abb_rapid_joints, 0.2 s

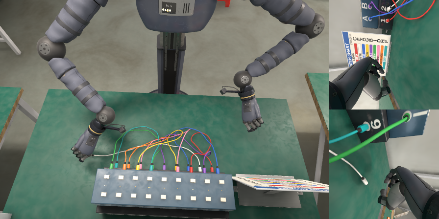R joints 41 46 -85 88 -1 -77 60, 510 -392 872, -5 -69 -72, 100 -7 -1, 10, tips 18 30 106, 18 64 107, 6 44 74, -10 40 66, -21 39 60. L joints 12 65 -67 119 -23 -71 53, 388 378 912, 20 66 -72, -95 30 0, 10, tips 17 -29 106, 18 -65 108, 7 -43 74, -10 -40 66, -21 -39 60. Torso joints 870. Base. Camera 791 -37 1760, -49 1 -87, -2 100 2
T_ROB_R: MoveAbsJ [41.4,46.4,-84.8,87.6,-1.0,-77.3,60.2], vmax, fine, tool0;
T_ROB_R: g_MoveTo 9.5;
T_ROB_R: Set_thumb [17.7,29.5,106.4];
T_ROB_R: Set_index [17.6,64.5,107.3];
T_ROB_R: Set_middle [6.1,43.7,74.1];
T_ROB_R: Set_ring [-10.3,40.0,66.1];
T_ROB_R: Set_little [-21.4,38.7,59.8];
T_ROB_L: MoveAbsJ [11.6,65.4,-67.3,118.6,-22.7,-71.3,52.8], vmax, fine, tool0;
T_ROB_L: g_MoveTo 9.6;
T_ROB_L: Set_thumb [17.5,-29.5,106.1];
T_ROB_L: Set_index [17.7,-64.7,107.7];
T_ROB_L: Set_middle [6.6,-43.4,74.3];
T_ROB_L: Set_ring [-9.9,-39.9,66.1];
T_ROB_L: Set_little [-21.3,-39.0,59.5];
Set_torso [869.5];
Set_base [0.0,0.0,0.0];

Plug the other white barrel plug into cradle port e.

T_ROB_R: MoveAbsJ [41.3,46.6,-84.9,87.8,-1.4,-77.1,60.3], vmax, fine, tool0;
T_ROB_R: g_MoveTo 9.6;
T_ROB_R: Set_thumb [17.9,29.6,106.3];
T_ROB_R: Set_index [17.5,64.2,107.2];
T_ROB_R: Set_middle [6.1,43.8,74.4];
T_ROB_R: Set_ring [-10.3,39.9,66.1];
T_ROB_R: Set_little [-21.2,38.7,59.8];
T_ROB_L: MoveAbsJ [10.8,66.2,-67.1,117.7,-23.1,-70.5,54.3], vmax, fine, tool0;
T_ROB_L: g_MoveTo 9.7;
T_ROB_L: Set_thumb [16.9,-28.9,106.0];
T_ROB_L: Set_index [17.7,-64.5,107.7];
T_ROB_L: Set_middle [6.6,-43.4,74.5];
T_ROB_L: Set_ring [-9.6,-40.7,65.7];
T_ROB_L: Set_little [-20.7,-39.1,59.3];
